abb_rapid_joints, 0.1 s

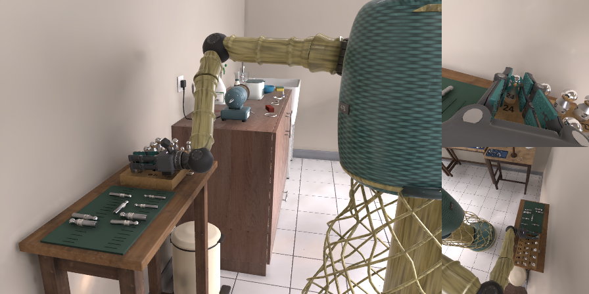R joints 96 35 40 113 -5 94 135, 811 -250 80, 94 -33 -9, -33 -94 0, 24. Torso joints 693. Camera 631 941 510, -9 -95 -31, -100 9 0
MoveAbsJ [96.4,35.4,40.4,112.9,-4.5,94.0,134.7], vmax, fine, tool0;
g_MoveTo 23.5;
Set_torso [693.4];

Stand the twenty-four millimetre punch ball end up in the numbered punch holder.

MoveAbsJ [96.5,35.5,40.5,112.9,-4.5,93.9,134.7], vmax, fine, tool0;
g_MoveTo 33.7;
